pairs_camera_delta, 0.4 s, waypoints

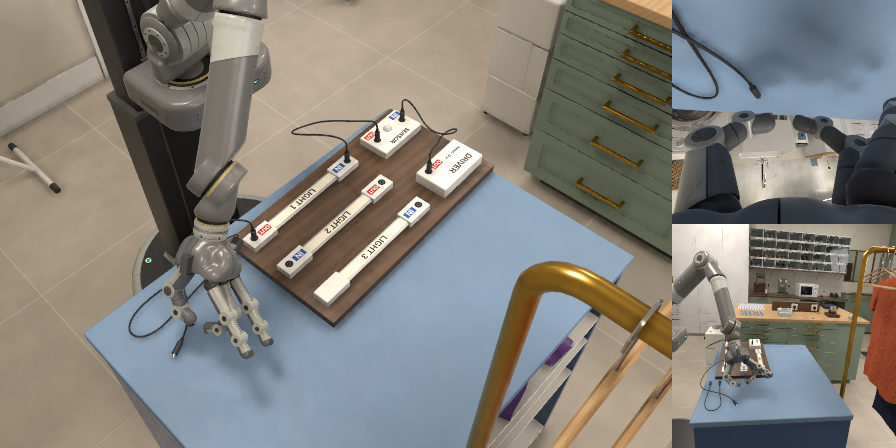R -246 185 1221, -17 94 29, 87 28 -41, 21, tips 0 -23 158, 30 125 157, 0 21 160, -30 125 157. Base. Camera 1988, -3 -63 -77

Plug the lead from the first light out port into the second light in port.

position x=-42 y=+19 z=+37 rotation rx=+2.7 ry=-0.1 rz=-2.4 grip=-1 thumb thumb_x=+0 thumb_y=-1 thumb_z=+0 index index_x=+0 index_y=+0 index_z=+0 middle middle_x=+0 middle_y=+0 middle_z=+0 ring ring_x=+0 ring_y=+0 ring_z=+0 | base forward=+0 left=+0 turn_left=+0.0
